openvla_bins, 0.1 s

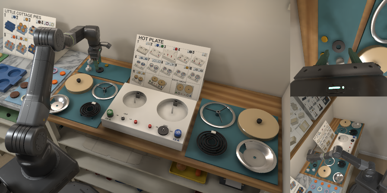R -295 -205 1567, 1 71 70, -9 70 -71, 64. Base. Camera 1019, -1 -71 -71

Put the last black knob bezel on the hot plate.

128 128 128 128 128 128 148 128 128 128
